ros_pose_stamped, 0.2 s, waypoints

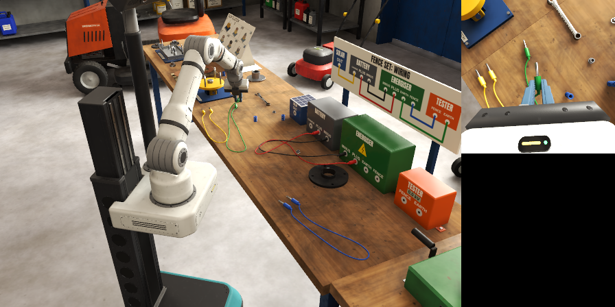R 117 723 947, -4 42 -91, 99 10 0, 12. Base. Camera 608 -1095 1801, -24 82 -53, 96 26 -5
pose: {position: {x: 0.1174, y: 0.7229, z: 0.9465}, orientation: {x: -0.655, y: -0.724, z: -0.145, w: 0.162}}
gripper: {position: 0.0124}
base: {forward: 0.0000, left: 0.0000, turn_left: 0.000}

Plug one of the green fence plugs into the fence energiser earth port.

pose: {position: {x: 0.1625, y: 0.6736, z: 0.9533}, orientation: {x: -0.686, y: -0.695, z: -0.152, w: 0.156}}
gripper: {position: 0.0000}
base: {forward: 0.0002, left: 0.0000, turn_left: 0.000}
